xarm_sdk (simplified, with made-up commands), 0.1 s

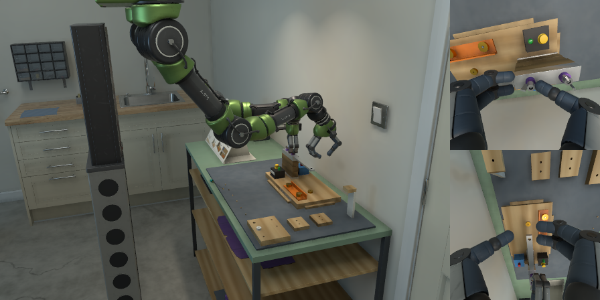R 699 -64 225, 0 0 -100, -100 0 0, 32, tips 0 -25 129, 12 24 130, -12 24 130. L 681 189 163, 0 0 -100, 26 97 0, 30, tips 0 24 129, 12 -23 130, -12 -23 130. Base. Camera -46 -1343 778, 24 91 -34, 96 -27 -3
right.set_servo_cartesian([699.0, -63.9, 224.8, 179.9, 0.0, -89.9])
right.set_gripper_position(216)
right.move_thumb(0.0, -25.2, 129.4)
right.move_index(11.5, 24.1, 130.4)
right.move_middle(-11.5, 24.0, 130.3)
left.set_servo_cartesian([681.0, 189.2, 162.6, 179.9, 0.0, 165.0])
left.set_gripper_position(200)
left.move_thumb(0.0, 23.6, 129.0)
left.move_index(11.5, -23.2, 130.4)
left.move_middle(-11.5, -23.2, 130.3)
base.move(0.0, 0.0, 0.0)

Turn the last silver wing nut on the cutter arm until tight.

right.set_servo_cartesian([699.5, -63.5, 224.5, 179.9, 0.0, -89.9])
right.set_gripper_position(218)
right.move_thumb(0.0, -25.2, 129.3)
right.move_index(11.5, 24.3, 130.5)
right.move_middle(-11.5, 24.3, 130.4)
left.set_servo_cartesian([696.5, 188.7, 162.4, 179.9, 0.0, 165.0])
left.set_gripper_position(226)
left.move_thumb(0.0, 27.6, 131.1)
left.move_index(11.5, -23.3, 130.3)
left.move_middle(-11.5, -24.0, 130.2)
